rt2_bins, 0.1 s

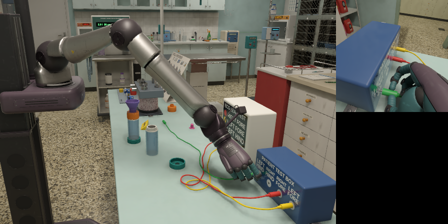R 668 -446 31, 52 -1 -85, -2 -100 0, 1, tips 16 34 106, 22 57 109, 7 45 63, -10 43 56, -22 42 51. Base. Camera 262 -1122 486, 20 93 -31, 98 -21 0

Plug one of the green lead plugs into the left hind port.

0 131 129 128 128 128 128 255 129 130 127 129 126 126 128 128 128 128 128 128 128 128 128 128 128 128
